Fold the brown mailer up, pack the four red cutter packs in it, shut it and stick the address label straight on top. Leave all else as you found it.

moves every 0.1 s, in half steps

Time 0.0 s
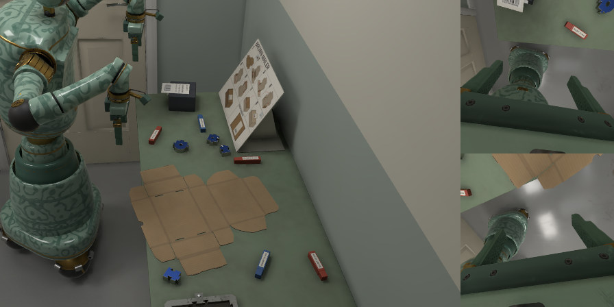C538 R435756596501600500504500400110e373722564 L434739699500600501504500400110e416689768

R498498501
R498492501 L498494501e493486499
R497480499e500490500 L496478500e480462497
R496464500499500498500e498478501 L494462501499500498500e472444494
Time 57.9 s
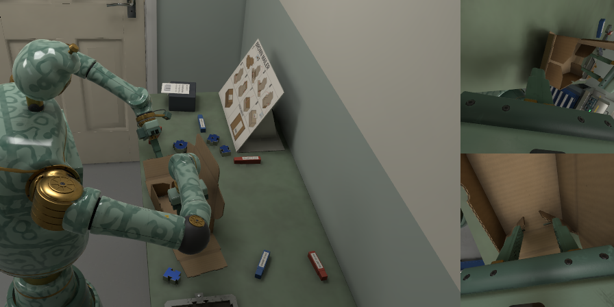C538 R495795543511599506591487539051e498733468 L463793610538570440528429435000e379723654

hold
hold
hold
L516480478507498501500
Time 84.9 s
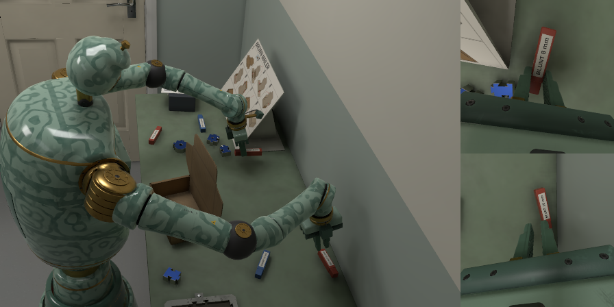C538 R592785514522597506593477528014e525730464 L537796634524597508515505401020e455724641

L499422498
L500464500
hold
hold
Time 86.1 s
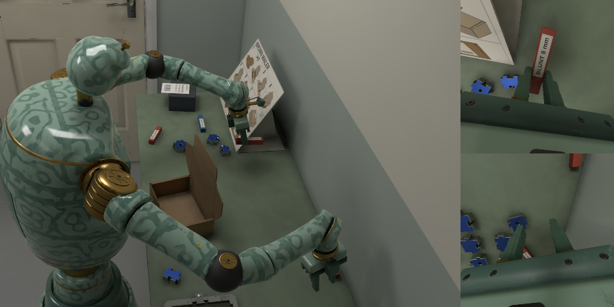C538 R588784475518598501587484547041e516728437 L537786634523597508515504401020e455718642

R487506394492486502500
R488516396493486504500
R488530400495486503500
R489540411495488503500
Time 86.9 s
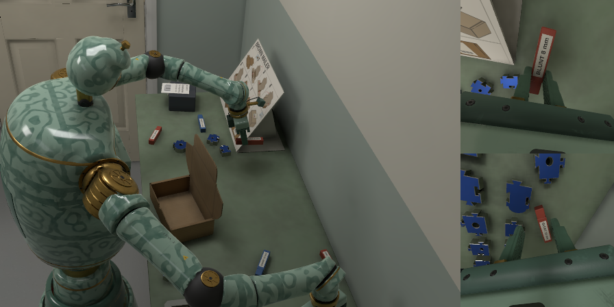C538 R584792445515599497580490559045e507727425 L537786634523597508515504401020e455718642

hold
hold
hold
R499496503
hold
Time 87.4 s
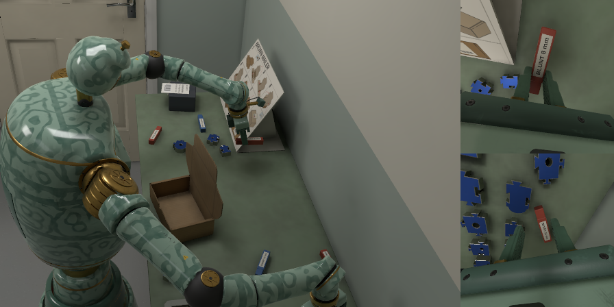C538 R584791445515599497580490559045e507727425 L537786634523597508515504401020e455718642

hold
hold
R514514488498498501500 L453496500499496503500
R532530479497496504500 L405492501498494505500
R536536479498494505500 L386492504497492506500
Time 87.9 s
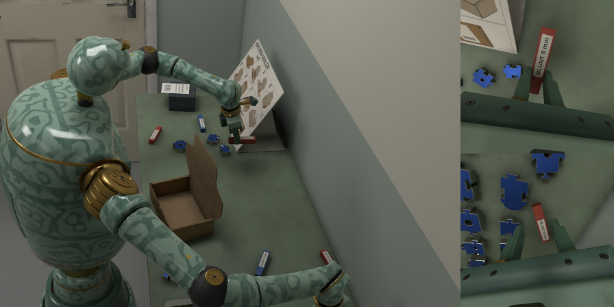C538 R588795443514599496579491560045e510729429 L527786634522597508517504402020e447717649

R533540480499496503495 L385492505495492507500
R520548487500498500500 L387492501497492506500
R508552494 L388492498498492508500
R501540497 L389494491496490509500
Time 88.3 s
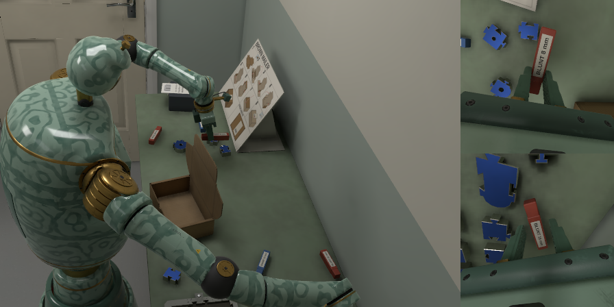C538 R593805440512599497578493562040e515735439 L503784634518598507523503403020e429714659

R499524498 L389496479496490509500
R500510500 L395498461496488509500
R500502500500500500475 L403498445494488510500e462484509
Re503494501 L411500434494488510500e475488504
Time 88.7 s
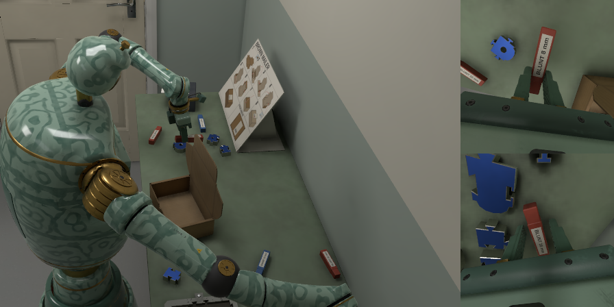C538 R593809440512599496578493562038e516736441 L480783626512599505531501405020e416711663

L414500428495488512500
L428500416496490509500
R497494499 L449502405497492506500
R496468500 L480502398
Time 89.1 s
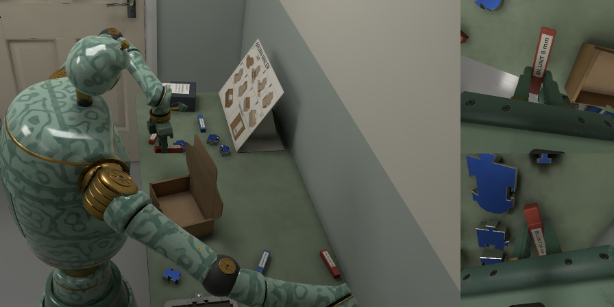C538 R592808440512599496578493562020e516735441 L466783609506600503538500408020e419711662

R492442502 L502502393499498503500
R488430502 L518502393499498498500
R486426503 L528502395500500496500
R487426505 L536502397502500495500
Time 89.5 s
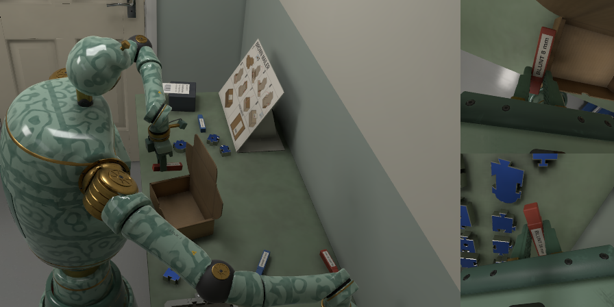C538 R590795440513599496578492562020e512729432 L469784586506600503539500408020e445710650

R488432504 L537504403501500493500
R494456501 L524502439
L508500480
L499498498499500498500
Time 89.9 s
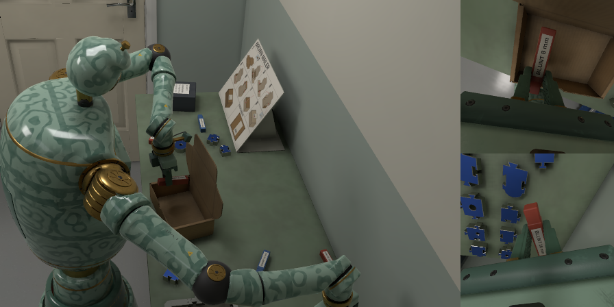C538 R589785441512599497578493562020e511726429 L474785572509599504539500408020e458710639

hold
hold
R497498499
hold
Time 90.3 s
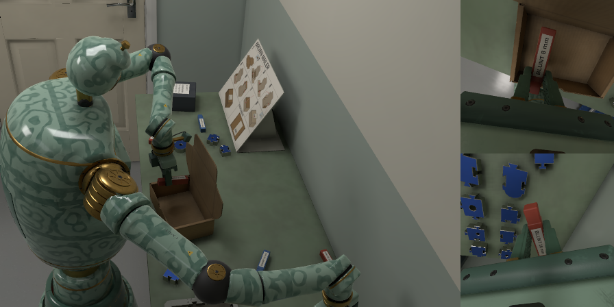C538 R589785441512599497578493562020e511726429 L474785572510599504539500408020e458710639

L499498503
L499498503
hold
hold
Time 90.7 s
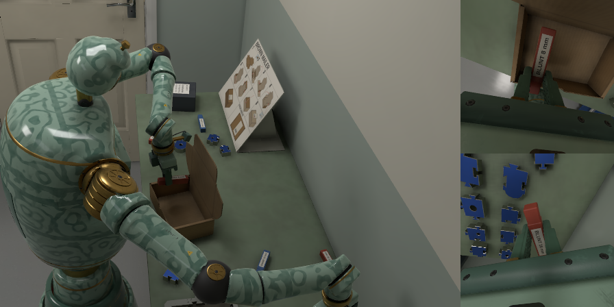C538 R589785441512599496578493562020e511726429 L474785572510599504539500408020e458710639

R463496533500516500500 L503538501506500490500
R424496565503534501500 L505574502510500481500
R406496575503540501500 L503588501509500482500e508578485
R407496577505540502500 L500582500504500486500
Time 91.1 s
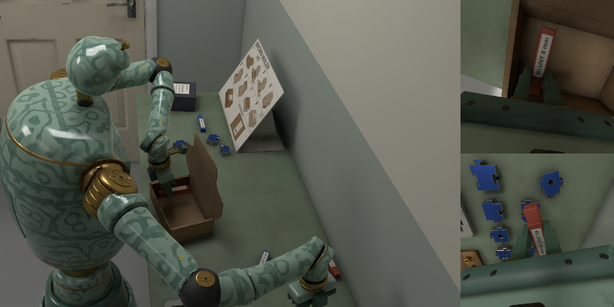C538 R573785454512599495590491542020e505724422 L475800573520598509539501408020e460720636

R410498577505540502500 L498560501
R409498576504540503500 L498532501
R409496576504540503500
R407496577504540503500 L500502500500500500512
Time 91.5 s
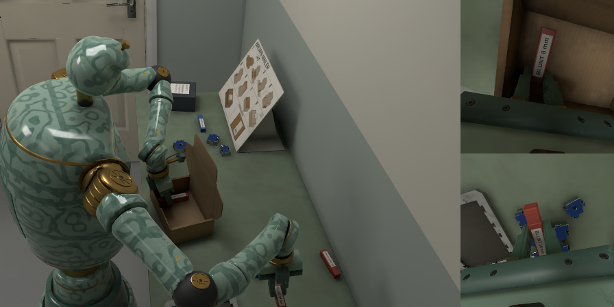C538 R554784471509599495599491512020e502722418 L475806573522597509539500408022e459728635

R410496577505540502500 L500500500
R410498577505540502500e514500513 L498494501
R409498576504538503500 L498462501497500504500
R410496577504538503500 L499430498495500512500
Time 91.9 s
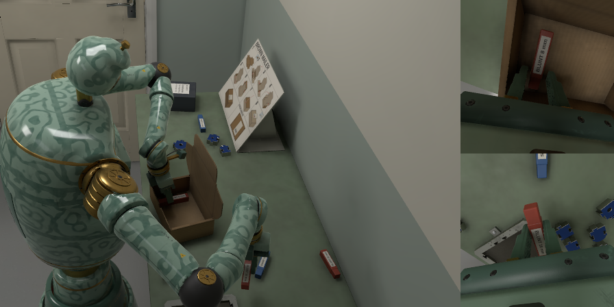C538 R534784488507600496598492483020e505723421 L475801573520598508539500408032e459725636

R410496577505540502500 L499416498492500520500
R411496579504540500500 L497416506490498524503
R414496582503540501500 L489436544491488516500
R419496586504540503500 L481460583495476507500
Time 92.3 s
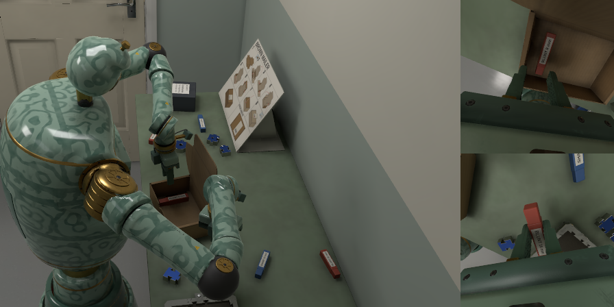C538 R515784506505600497588494454020e513727433 L474785579507600503545499411035e455711643

R428496595505540502500 L476480603497470504500
R437498599504540500500 L475492606499468503504
R443498602504540500500 L475498606499468503500
R447498605505540502500 L476500608499468503500
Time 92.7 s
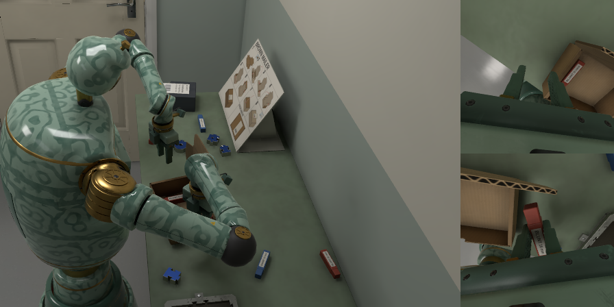C538 R502783528504600498570496429020e524729457 L468783602504600502565499424039e431708658

R448498607505540502500 L476500608499468503500
R446498608504540500500 L476500608498468501504
R447496605506540499500e494498621 L477500605500470500500
R452496598507538501500 L477500605501470502500
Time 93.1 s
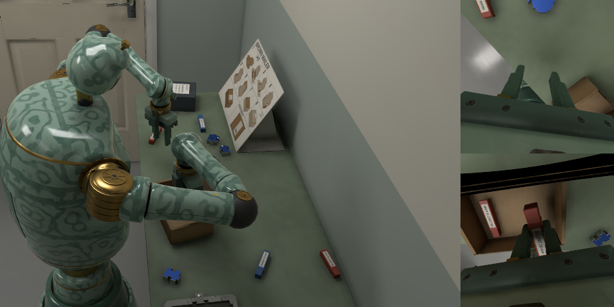C538 R490783551504600500546498411020e526727485 L463784626503600501581498441043e407709664

R469498562505524502500 L477500605499468503500
L476502603499468503503
L477512601501470502500
L478524600500470500500
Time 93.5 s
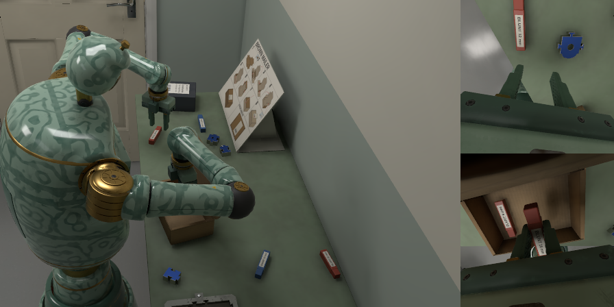C538 R488783556503600502540500408020e524727494 L458786649501600500592499462046e391711664

L479538597498472501500
L481544587499474503500
L489528551
L497508515502496499500
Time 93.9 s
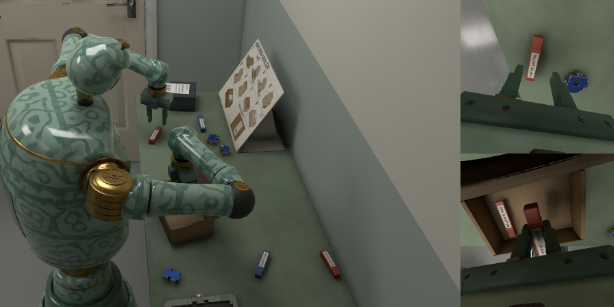C538 R488783556503600501540500408020e524727493 L455793664500600499597500476046e387713663

hold
hold
L500500500
hold
R497514499 L496514500500498500497
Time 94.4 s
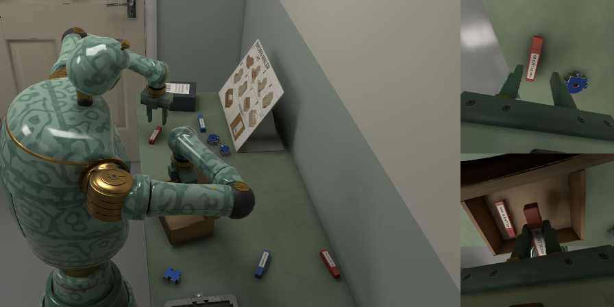C538 R488783556503600501540500408020e524727493 L455793664500600500597500476046e387713663

R496538497499502503500 L488542504500496500500
R496556497497502504500 L488562507500496500497
R499562498e486552491 L491566505
R499560498e485554490 L496554500
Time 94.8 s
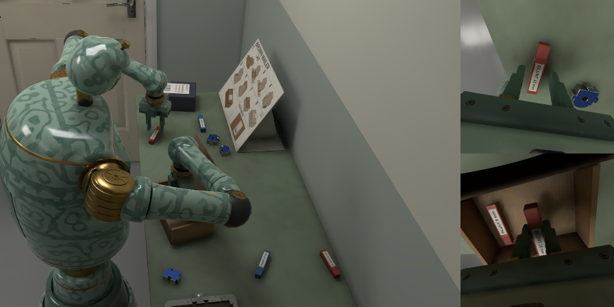C538 R488794556502600500539499408020e522736493 L453805665500600499598500479040e389716663

R499560498 L499536498
R499552498 L499516498
R499538498
R499522498 L500500500502498499475
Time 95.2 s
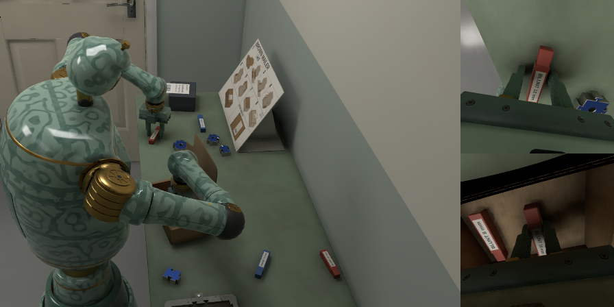C538 R488806556502600500539500408020e519744491 L452810665500600500598500478040e391717664

hold
L499500498500500500500
hold
R500502500501500497511
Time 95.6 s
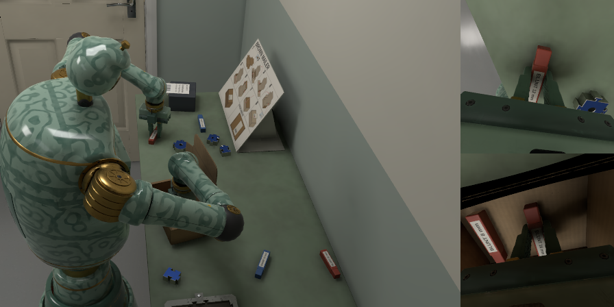C538 R488807556501600500539500408020e519745491 L452810665500600500598500479020e391717664

hold
hold
R500498500500500500500
R500476500 L498484501
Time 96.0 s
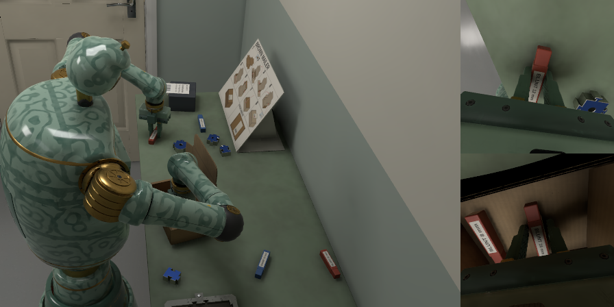C538 R487807556502600501539500408032e519745491 L452810665500600500598500479020e391717664

R500438500 L498454501
R498412501 L499432498
R499406498 L499428498
R512426476501500497514e519446481 L500428500
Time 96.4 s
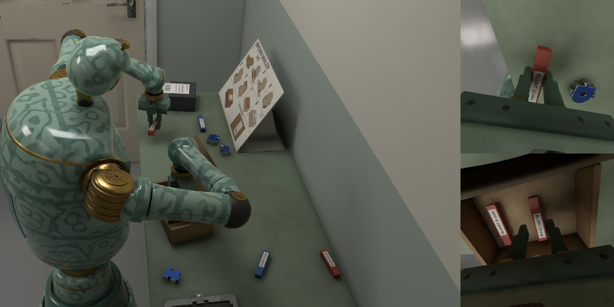C538 R487790556502600501539500408032e523732493 L452797665500600500598500479020e386714663

R532464433502502495500e519474429 L500430500
R547488400502504492528e516488390 L501444497
R551494391503502489500e507492376 L500472496
R552494393503502489514e494494370
